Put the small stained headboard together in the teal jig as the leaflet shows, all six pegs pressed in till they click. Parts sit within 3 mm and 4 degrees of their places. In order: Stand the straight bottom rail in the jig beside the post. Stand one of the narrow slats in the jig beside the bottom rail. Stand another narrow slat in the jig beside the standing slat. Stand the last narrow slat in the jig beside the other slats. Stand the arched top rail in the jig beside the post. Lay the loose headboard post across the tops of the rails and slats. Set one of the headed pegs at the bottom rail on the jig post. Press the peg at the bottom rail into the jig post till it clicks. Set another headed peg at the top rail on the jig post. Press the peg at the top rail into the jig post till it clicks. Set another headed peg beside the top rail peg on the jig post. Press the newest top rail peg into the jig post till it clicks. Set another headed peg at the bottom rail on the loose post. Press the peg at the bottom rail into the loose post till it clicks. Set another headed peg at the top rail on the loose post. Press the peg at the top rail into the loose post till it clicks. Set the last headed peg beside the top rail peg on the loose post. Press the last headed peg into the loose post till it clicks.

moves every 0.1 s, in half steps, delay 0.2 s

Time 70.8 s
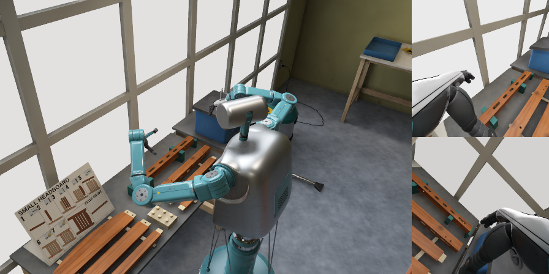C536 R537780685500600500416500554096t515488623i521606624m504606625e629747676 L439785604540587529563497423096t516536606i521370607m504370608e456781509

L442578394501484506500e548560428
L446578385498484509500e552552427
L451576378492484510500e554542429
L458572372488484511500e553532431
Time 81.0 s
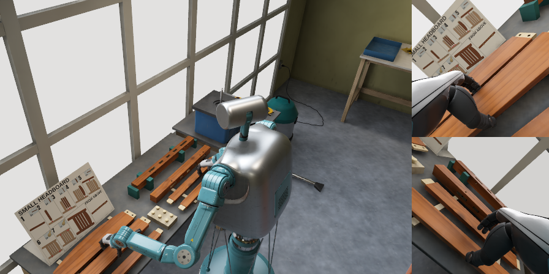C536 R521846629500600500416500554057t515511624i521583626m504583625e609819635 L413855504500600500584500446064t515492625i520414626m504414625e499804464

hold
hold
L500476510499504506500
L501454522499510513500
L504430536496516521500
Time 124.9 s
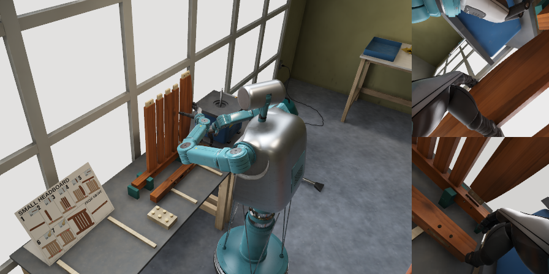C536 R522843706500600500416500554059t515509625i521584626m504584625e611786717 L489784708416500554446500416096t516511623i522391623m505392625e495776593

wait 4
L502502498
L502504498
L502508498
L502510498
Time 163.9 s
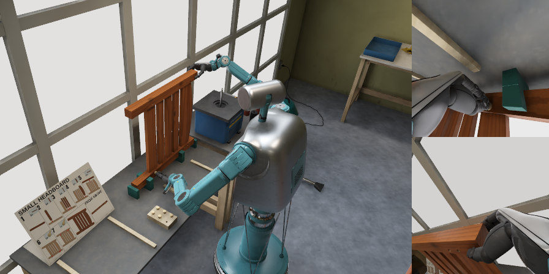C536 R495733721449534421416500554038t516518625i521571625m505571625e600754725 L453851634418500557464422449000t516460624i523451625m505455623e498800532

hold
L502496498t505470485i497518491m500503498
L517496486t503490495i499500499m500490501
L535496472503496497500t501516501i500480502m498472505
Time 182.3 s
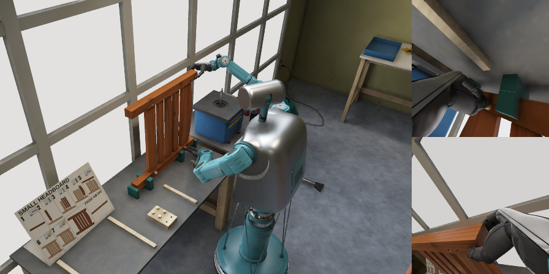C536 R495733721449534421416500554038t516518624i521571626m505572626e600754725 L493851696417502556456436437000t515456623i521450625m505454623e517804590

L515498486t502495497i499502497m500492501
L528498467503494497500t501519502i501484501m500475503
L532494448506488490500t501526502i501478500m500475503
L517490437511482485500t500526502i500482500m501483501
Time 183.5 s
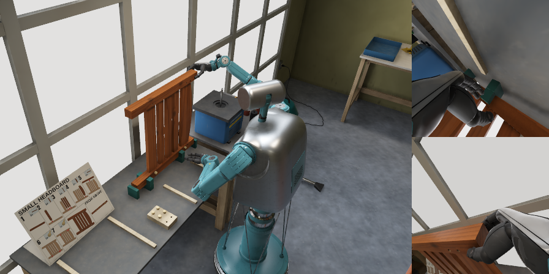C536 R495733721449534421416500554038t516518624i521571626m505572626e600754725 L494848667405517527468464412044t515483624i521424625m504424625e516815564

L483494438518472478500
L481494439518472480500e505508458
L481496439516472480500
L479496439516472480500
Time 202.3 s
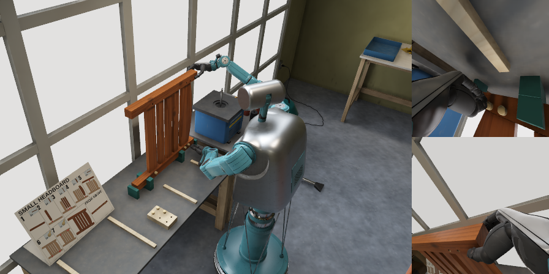C536 R495733721449534421416500554038t515518624i520571626m505571625e600754725 L502851699415500553458438434012t515466624i521439626m504439625e524806591

L483490432515474476500t500504500e466514448
L481492432517472474500e476516446
L481492432517472474500
L479490433515472476500
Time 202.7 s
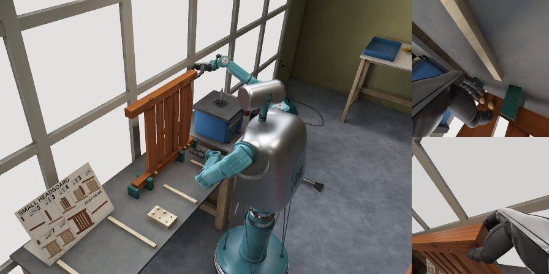C536 R495733721449534421416500554038t515518624i520571626m505571625e600754725 L501849683408510539461452422043t516482624i521424626m504425626e518810579

L479492433515472476500
L479494433515472476500
L479494433515474476500
L477494433515474476500
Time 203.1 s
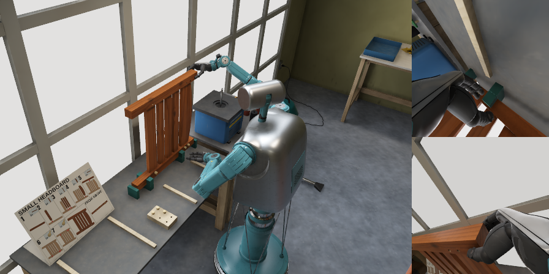C536 R495733721449534421416500554038t515518624i520571626m505571625e600754725 L497848669406525522471468410044t515482624i521424626m504424626e517814567

L477494433515472476500
L477494433515472476500
L479494433515472476500
L477494433515472476500
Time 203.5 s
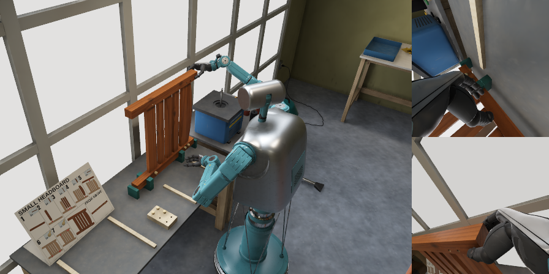C536 R495733721449534421416500554038t515518624i520571626m505571625e600754725 L492847654409540508484482403044t515482624i521424626m504424626e517817556

L477496433515472476500
L477496431515472476500
L477494431515474474500
L475494432515474474500
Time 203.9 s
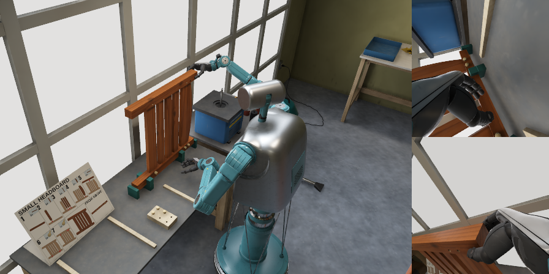C536 R495733721449534421416500554038t515518624i520571626m505571625e600754725 L488847639417556496502495400044t515482624i521424626m504424626e519818544

L475496432515472476500
L475496432515472476500
L475496430515472476500
L476496429515474474500
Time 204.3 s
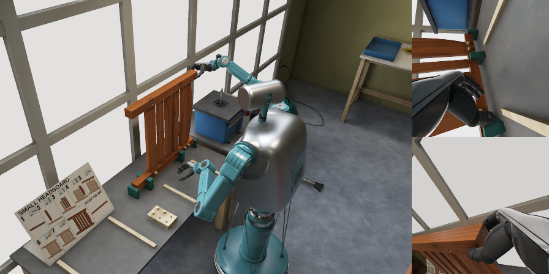C536 R495733721449534421416500554038t515518624i520571626m505571625e600754725 L484846624430571488521504402044t515482624i521424626m504424626e520816533

L476496429515474474500
L475496432515472476500
L473498432513472477500
L475498430515474474500e494466444
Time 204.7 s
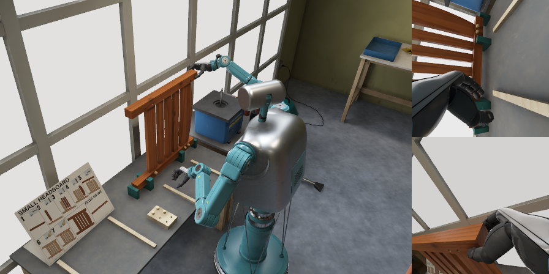C536 R495733721449534421416500554038t515518624i520571626m505571625e600754725 L479846609448584485541509409044t515482624i521424626m504424626e521812521

L474496428515474474500e493460440
L474498428515472474500e497460441
L475498430515472474500e500458445
L474498428515474476500e500452445
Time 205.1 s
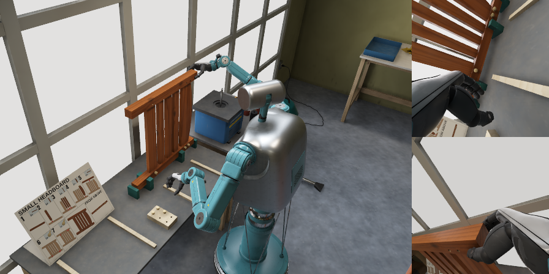C536 R495733721449534421416500554038t515518624i520571626m505571625e600754725 L475845594467593486559509420044t515482624i521424626m504424626e520805508

L474498428515474476500e500448445
L474500428513472475500e499444447
L477506433513474477500e503450458
L479514443512478481500
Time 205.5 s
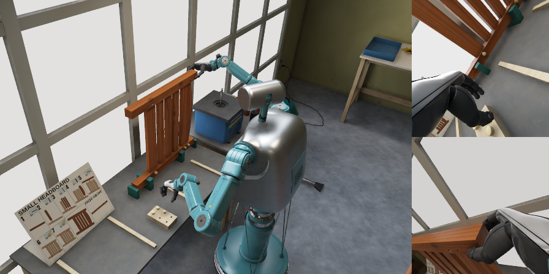C536 R495733721449534421416500554038t515518624i520571626m505571625e600754725 L470845579487599493575506434044t515482624i521424626m504424626e520794497

L485524460509486486500
L491530479503494493500
L499526494500498498500
L500514500
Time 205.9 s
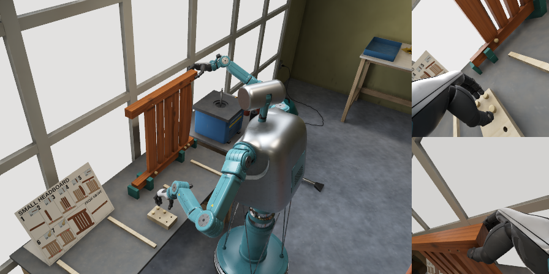C536 R495733721449534421416500554038t515518624i520571626m505571625e600754725 L467849569500600500584500445044t515482624i521424626m504424626e521789492

hold
hold
hold
Le509512504
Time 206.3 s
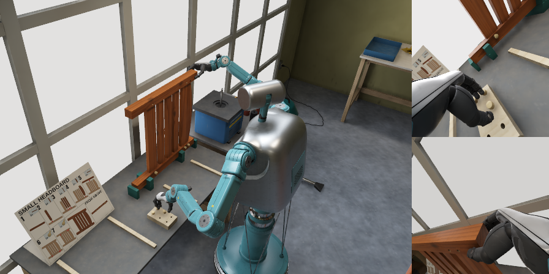C536 R495733721449534421416500554038t515518624i520571626m505571625e600754725 L467851569500600500584499446044t515482624i521424626m504424626e522790493

Le527530511
Le539546518
Le544552523
Le543552530
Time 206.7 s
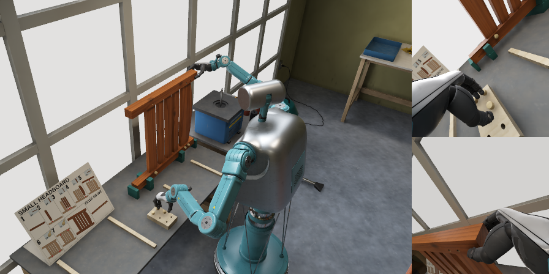C536 R495733721449534421416500554038t515518624i520571626m505571625e600754725 L467851569500600500584500446044t515482624i521424626m504424626e527795495

Le542550534
Le530534526
hold
hold
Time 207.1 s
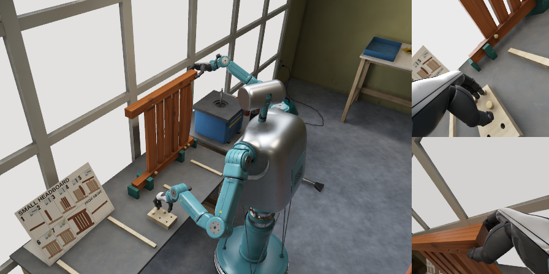C536 R495733721449534421416500554038t515518624i520571626m505571625e600754725 L467851569501600500584499446044t515482624i521424626m504424626e535805501

hold
hold
L500512500t500496501i500505500m500505500
L502522500t500490501i500511500m500511500
L502524500t500488500i500513500m500512500
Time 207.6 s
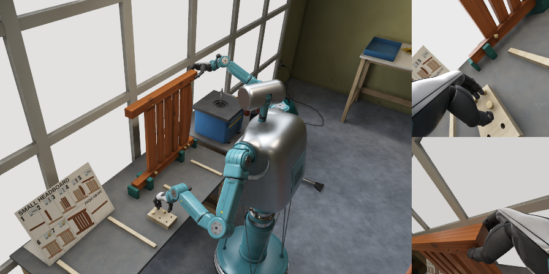C536 R495733721449534421416500554038t515518624i520571626m505571625e600754725 L467852569500600499584500446042t516482624i521425626m504425626e535805501

L500520500t500487500i500514500m500513500
L498514500t500489500i500507500m500506500
Lt500496500i500506500m500506500
Lt500494498i500507498m500502499
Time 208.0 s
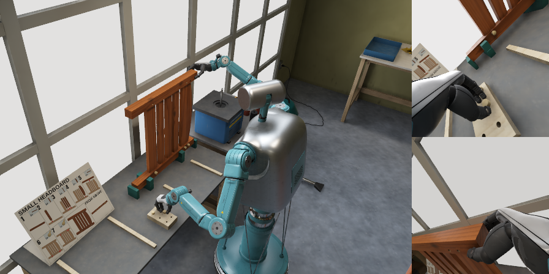C536 R495733721449534421416500554038t515518624i520571626m505571625e600754725 L467856569500600500584500446014t515468625i521439626m504440626e536806502

Lt502482493i499516494m500506497
Lt503472487i499521490m500508495
Lt503480492i499516494m500504498
Lt504484494i498515494
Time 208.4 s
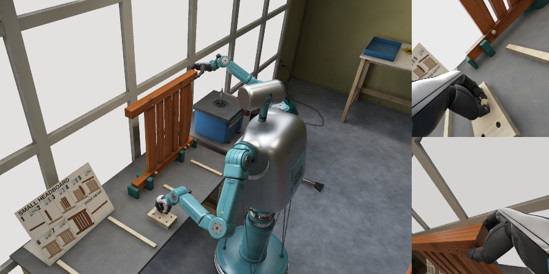C536 R495733721449534421416500554038t515518624i520571626m505571625e600754725 L467857569500600500584500446008t514466624i522441626m504444624e536806502

Lt506483493i496517493
hold
Lt505483494
Lt505481493i499519492
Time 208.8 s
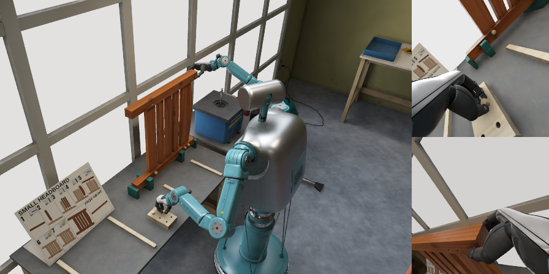C536 R495733721449534421416500554038t515518624i520571626m505571625e600754725 L467857569500600500584500446008t514465623i521440626m504445623e536806502

L502490500t505476490i499522490m501503498
L502472500t505474489i499523489
L500456500i498523490
L500448500t505473488i500525489m500504499
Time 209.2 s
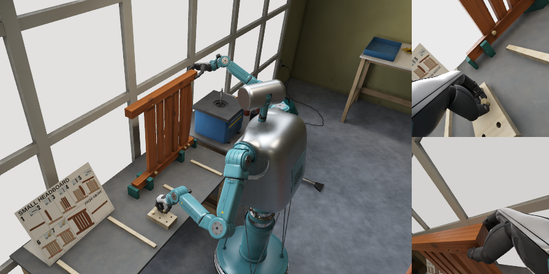C536 R495733721449534421416500554038t515518624i520571626m505571625e600754725 L467854569500600499584500446008t515465623i520439626m504445623e536805501

L498442502500500502500t502475489i501525489m500501500
L497432507501502504500t501481493i500521492m500499501
L492426518502504510500
L481426537505510521500t502483493i497519492m500501499
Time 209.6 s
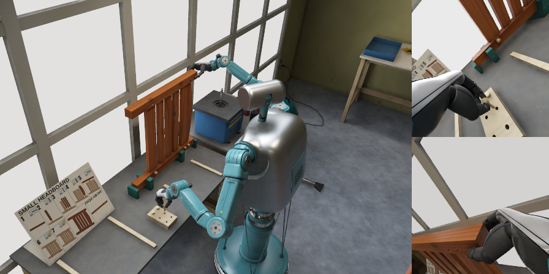C536 R495733721449534421416500554038t515518624i520571626m505571625e600754725 L467842569499600500584501445007t516465623i523439626m504445623e533803499

L476428550507514531500t505484494
L475428555508516535500t506485495i496517493
L475428555510514535500t507484494
L473428553509514533500t506482494
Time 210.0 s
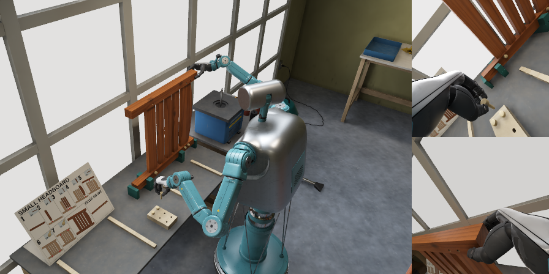C536 R495733721449534421416500554038t515518624i520571626m505571625e600754725 L462826579479598505577519439008t513465623i522440626m504445623e527803502

L475428553507516533500
L475430553508516535500t506481493i498519492
L478432552508514535500
L480430549510514535500t506480492i499520492
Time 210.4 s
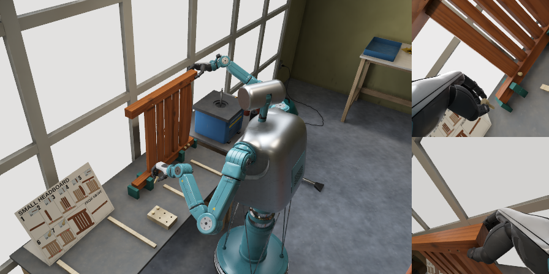C536 R495733721449534421416500554038t515518624i520571626m505571625e600754725 L456811590457589514562540433008t515466623i521440626m504445623e521804507

L484428549510516535500
L487428546508516535500t504478491i499521491
L491428545508514535500t504480492
L495428542508514535500t504482494i496519492
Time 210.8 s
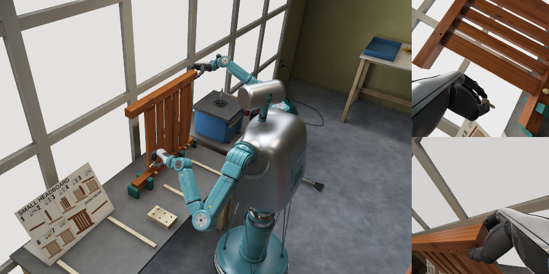C536 R495733721449534421416500554038t515518624i520571626m505571625e600754725 L451795601438575524542557430007t516465623i524440626m504445623e516804512

L499426541510514535500t505483494m500501500
L502426538510514535500
L508426537508514535500t505480492i499520491
L510424535508514535500
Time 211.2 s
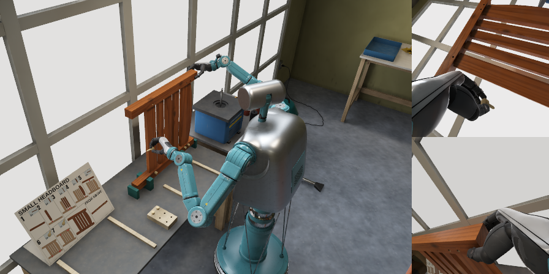C536 R495733721449534421416500554038t515518624i520571626m505571625e600754725 L450779610425556535519569431008t516466624i520440626m504446623e511804516

L515424533508514535500
L519422531508514535500t503479492i501522491
L525420531508514535500t502477491i501524490
L529416531508512535500t502476490m501501500
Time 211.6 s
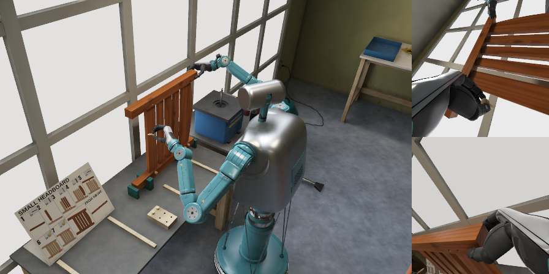C536 R495733721449534421416500554038t515518624i520571626m505571625e600754725 L453762617417533545494574434008t518465623i520439626m504446623e506802520

L535416529508510535500t503477491m501503499
L542416526507510533500t504480493i498522492m500502500
L538428523506508527500
L523448520504506520500t504480493i499521491
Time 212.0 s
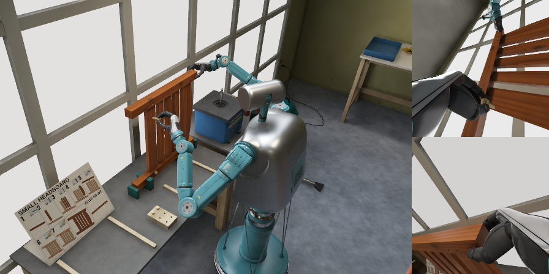C536 R495733721449534421416500554038t515518624i520571626m505571625e600754725 L461743623415509552470573439008t516465623i521440626m504445624e500799526

L506468517503504512500t504481493i500519492
L498486511t503483494i500518493m501500500
L497498505t503484495i499517494m501499500
Lt503485495i499516494
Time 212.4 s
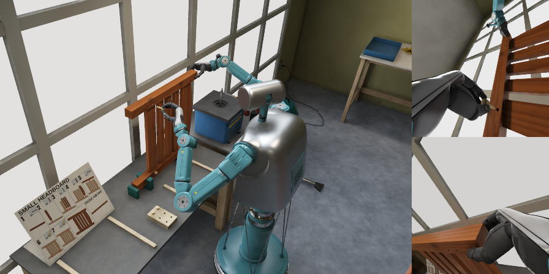C536 R495733721449534421416500554038t515518624i520571626m505571625e600754725 L463735627416500555461571441008t516466624i521440626m504446624e496797530

L498502500t503486495i499517493
L498500500t503486496
hold
Lt504483495i498517493
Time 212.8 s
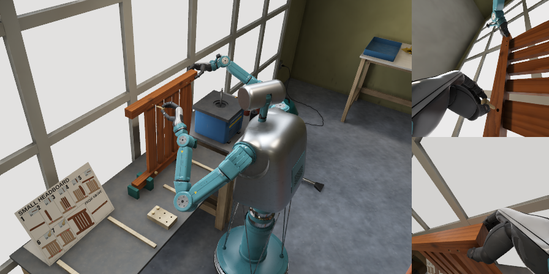C536 R495733721449534421416500554038t515518624i520571626m505571625e600754725 L463735627416500555461571441009t516466624i522441626m505445624e496797530

hold
L498500500
L493500504500502502500t504484495i497516494
L487500507501502504500
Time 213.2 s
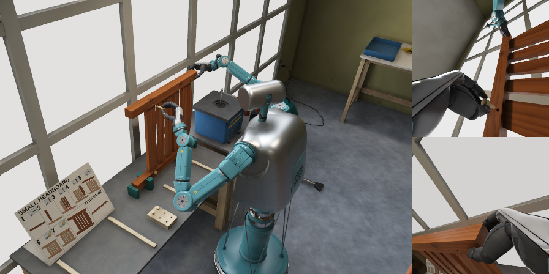C536 R495733721449534421416500554038t515518624i520571626m505571625e600754725 L463735627416500555461571441009t515467624i523441626m505445624e496797530

L484500510
L484500512t504485495i498516494
L484500512t504486495
L486500509i499515494
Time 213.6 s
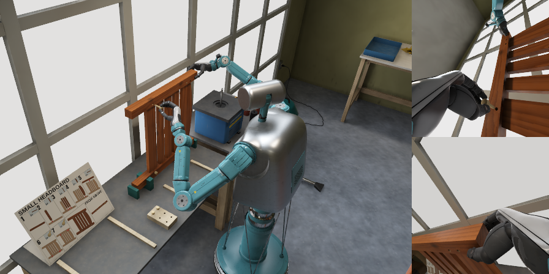C536 R495733721449534421416500554038t515518624i520571626m505571625e600754725 L460735629417498556460571442009t515467624i521441626m505444624e495796531

L486500509
L486500509t504484495i499516494
L490500508t504483494i498516493
L493500506t504482494i498517493m500501500
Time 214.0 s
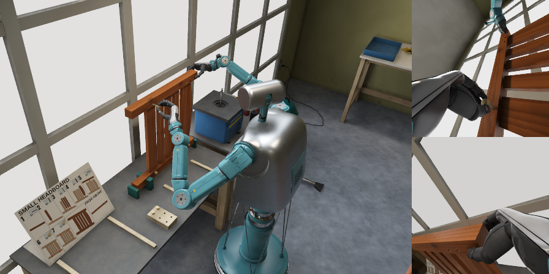C536 R495733721449534421416500554038t515518624i520571626m505571625e600754725 L457735631417498556460571442010t516467624i522441626m505444624e494795533

hold
Lt504481494
hold
Lt504482494
hold
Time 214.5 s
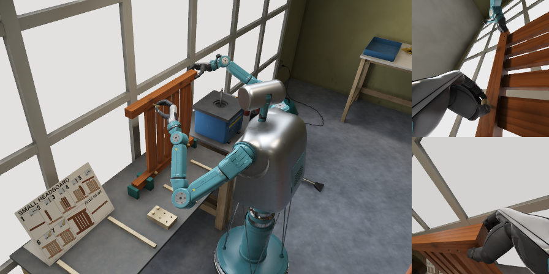C536 R495733721449534421416500554038t515518624i520571626m505571625e600754725 L456735631417498556460571442009t516467624i521441626m505444624e493795533

L497500503
L491500506
L486500509t504483495i499516494
L484500510
L486498511
L486500509t503484495
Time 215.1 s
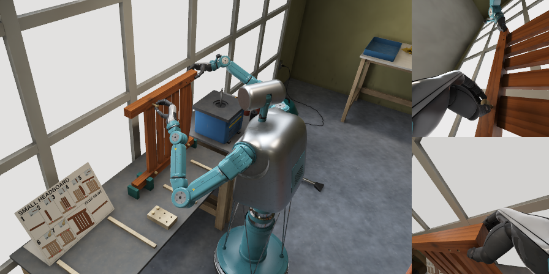C536 R495733721449534421416500554038t515518624i520571626m505571625e600754725 L454735633417498556460571442010t516467624i521441626m505444625e492794535

L488500509
Lt504482494i499517493
Lt504480493i499518493m500502499
hold
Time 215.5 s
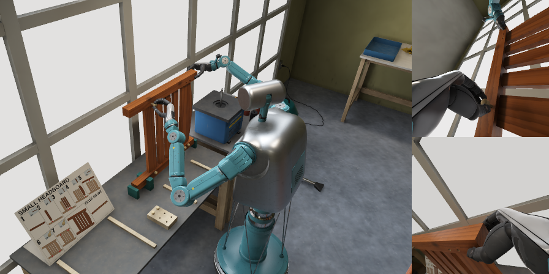C536 R495733721449534421416500555038t516518624i520571626m505571625e600754725 L452734634417498556460571442010t516467624i521441626m505444625e492794536

hold
L500500500t502490497i500510497m500501500
L502500500t500501500i500500499m500500501
L507500496i500499500m500499500
L511502494t500501500i499498500m500498500
L516502488t500501500i500498500m500497500
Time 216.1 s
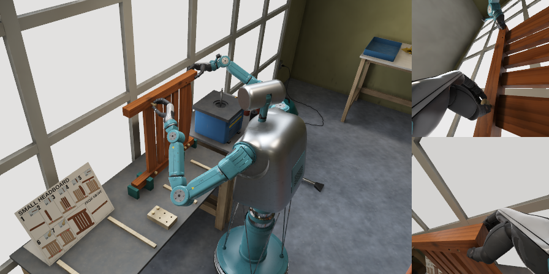C536 R495733721449534421416500554038t516518624i520571626m505571625e600754725 L452734634417498556460571442012t516469625i521440626m504444625e492794536

L519500486t500502500i500498500m500497500
L519500486t500506500i500493499m500492500
L518502488t500504500i500495499m500492500
L515506493t499502500
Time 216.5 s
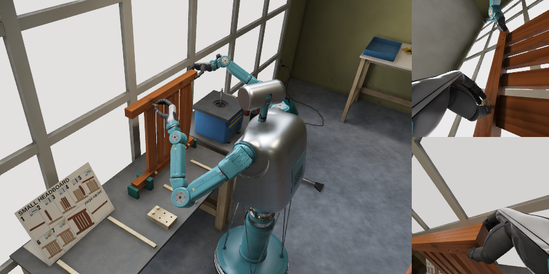C536 R495733721449534421416500554038t515518624i520571626m505572625e600754725 L456734632417498556460571442016t516470625i520437626m504441625e493795533

L511506496
Li501500500
hold
hold
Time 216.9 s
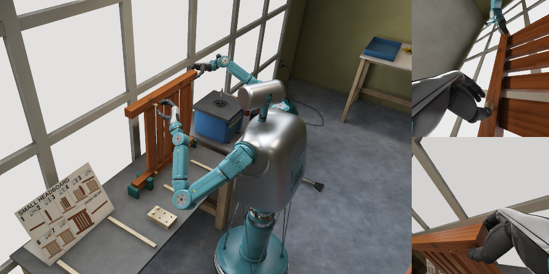C536 R495733721449534421416500554038t515518624i520571626m505572625e600754725 L459735630417499556460571442026t515474625i520433625m504433625e495796532

Lt500494500i500504500m500505500
L498500502
L497500503t500494500i500504500
L495500503t500495500i500504500m500505500
Lt500495500i500504500
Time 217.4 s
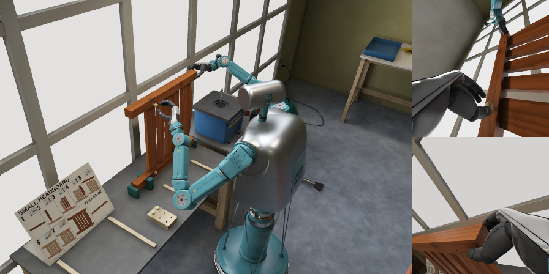C536 R495733721449534421416500554038t515518624i520571626m505572625e600754725 L458735630417498556460571442017t515469625i521436625m504438625e494796532

L497500503t500495500i500504500m500505500
L493500506t500495500i500504500m500505500
L488500509t500495500i500504500m500505500
L484500510t500495500i500505500m500505500
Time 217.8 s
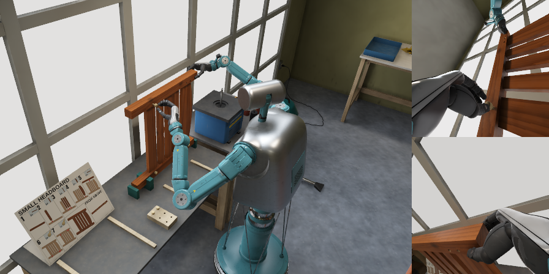C536 R495733721449534421416500554038t515518624i520571626m505572625e600754725 L458735631417498556460571442006t515463625i521441625m504443625e494796533

L484500512i500505500m500504500
L482502512i500505500
L480502512t500493498i499504499m500502499
L478502513t502478490i499513494m500507496
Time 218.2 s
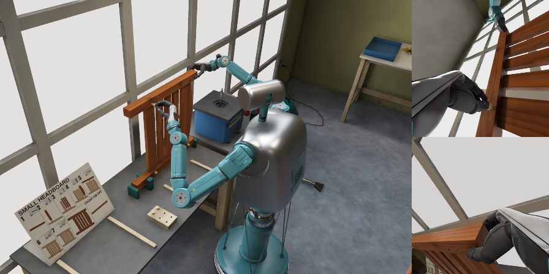C536 R495733721449534421416500554038t516518624i520571626m505571625e600754725 L455735633417498556460571442000t515459625i521446626m504448625e493795535

Rt502537487i500474491 L475502516t504466482i498520489m501511494
L475502516t505464480i498522488m501512494
L473502516
L482500512
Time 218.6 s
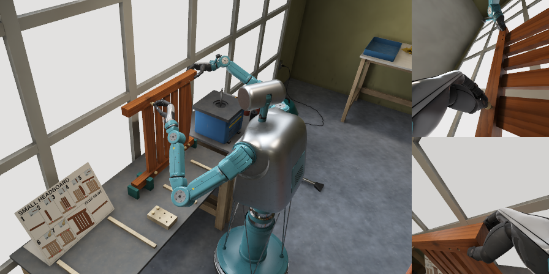C536 R494733721448534421416500555038t517520624i521574626m505574625e600754725 L452735635417498556459571442000t515454624i522448625m506451624e492794536

Rt500535488i499472491m500481494
hold
hold
L509502494t503471484i498518491m498507496
L526506480500500498500t501493495i499501497m497495499
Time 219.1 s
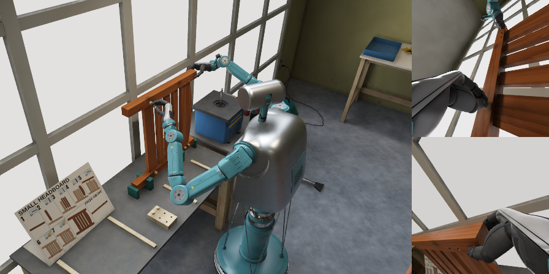C536 R495733721448534422417500555038t517520624i521574626m504574625e600754725 L450735636417498556460571442000t516454624i521448625m507452624e491794537

L533526462498496490500t499519501i501485501m498480502
Rt501538487i500475492m500484494 L526548449496492480500t500525502i501482501m498473503
L507570449494490473500t500527502i500481501m499480501
L492582453495488466500i499488500m499489500
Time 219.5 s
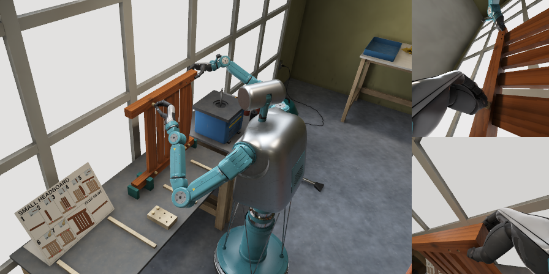C536 R495733721449534421416500554038t515518624i521571625m504572625e600754725 L455739630416503554464572440006t515461623i522440625m505440625e496798531

L484586454494486464500
L482586457492486463500m500498500
L482586457492486463500i500499500
L482586457492486463500
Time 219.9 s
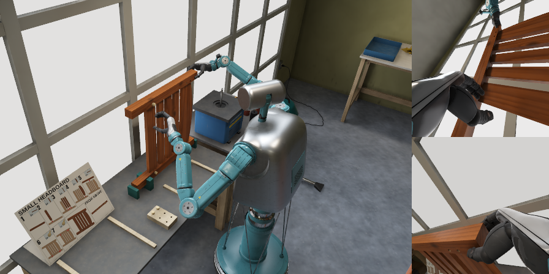C536 R495733721449534421416500554038t515518624i522571626m504572625e600754725 L453757620415525546487575435043t515482624i521424625m504424626e505803523

L484584456492486465500
L486582456492486465500
L490582455494486462500
L494580454492486463500
